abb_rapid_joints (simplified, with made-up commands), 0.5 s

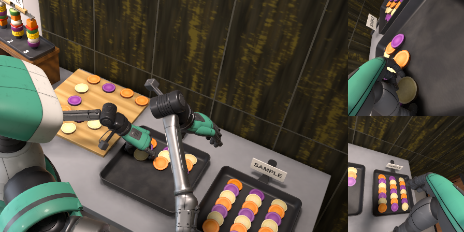R joints 102 52 -61 117 -103 103 -120, 436 -155 396, 0 0 -100, 100 0 0, 96, tips 15 -12 123, 21 106 124, 4 106 125, -13 107 122, -28 104 102. L joints 16 39 -28 112 38 -61 -17, 481 158 16, 21 14 -97, -66 75 -4, 38, tips 16 -10 117, 15 -84 118, 6 -44 68, -10 -41 59, -22 -41 54. Torso joints 320. Base. Camera -120 -788 1278, 44 58 -68, 85 -52 10
T_ROB_R: MoveAbsJ [101.8,51.7,-61.4,117.4,-102.8,102.7,-120.0], v10, fine, tool0;
T_ROB_R: g_MoveTo 96.0;
T_ROB_R: Set_thumb [14.9,-12.0,123.1];
T_ROB_R: Set_index [21.1,105.6,124.2];
T_ROB_R: Set_middle [3.9,106.3,125.3];
T_ROB_R: Set_ring [-12.6,106.7,121.6];
T_ROB_R: Set_little [-28.1,104.4,102.2];
T_ROB_L: MoveAbsJ [16.5,38.9,-28.0,111.9,37.8,-60.6,-17.1], v10, fine, tool0;
T_ROB_L: g_MoveTo 38.3;
T_ROB_L: Set_thumb [15.5,-10.3,117.4];
T_ROB_L: Set_index [15.2,-83.5,118.3];
T_ROB_L: Set_middle [6.2,-43.7,67.6];
T_ROB_L: Set_ring [-9.9,-41.4,58.6];
T_ROB_L: Set_little [-21.8,-41.2,53.9];
Set_torso [320.3];
Set_base [0.0,0.0,0.0];

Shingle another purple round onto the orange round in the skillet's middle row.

T_ROB_L: MoveAbsJ [17.0,39.1,-27.5,113.0,37.9,-62.1,-16.1], v20, fine, tool0;
T_ROB_L: g_MoveTo 41.1;
T_ROB_L: Set_thumb [15.0,-8.3,117.4];
T_ROB_L: Set_index [15.3,-84.6,118.6];
T_ROB_L: Set_middle [6.2,-43.7,73.6];
T_ROB_L: Set_ring [-9.8,-40.8,62.7];
T_ROB_L: Set_little [-20.7,-38.7,58.9];
